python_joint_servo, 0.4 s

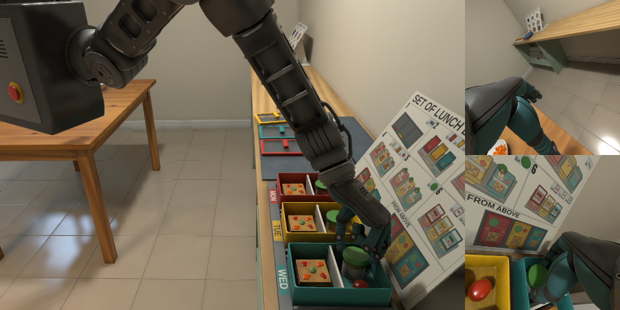R joints 25 130 -92 106 61 -38 110, 42 -788 63, -19 2 -98, -18 -98 2, 28, tips 14 15 124, 15 73 125, 7 44 68, -10 41 60. L joints 63 112 -54 141 82 -58 39, 380 382 237, 0 0 -100, -100 0 0, 96, tips 15 12 123, 21 -106 124, 4 -106 125, -13 -107 122. Torso joints 320. Base. Camera -469 -824 495, 77 45 -44, 49 -87 -3
right.servo_j([0.429, 2.267, -1.597, 1.855, 1.067, -0.659, 1.914])
right.gripper.move(0.028)
right.move_thumb(0.014, 0.015, 0.124)
right.move_index(0.015, 0.073, 0.125)
right.move_middle(0.007, 0.044, 0.068)
right.move_ring(-0.010, 0.041, 0.060)
left.servo_j([1.097, 1.948, -0.951, 2.460, 1.426, -1.016, 0.679])
left.gripper.move(0.096)
left.move_thumb(0.015, 0.012, 0.123)
left.move_index(0.021, -0.106, 0.124)
left.move_middle(0.004, -0.106, 0.125)
left.move_ring(-0.013, -0.107, 0.122)
torso.move(0.320)
base.move(0.000, 0.000, 0.000)

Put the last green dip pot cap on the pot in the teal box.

right.servo_j([0.436, 2.251, -1.613, 1.852, 1.040, -0.656, 1.941])
right.gripper.move(0.013)
right.move_thumb(0.014, 0.022, 0.123)
right.move_index(0.016, 0.067, 0.124)
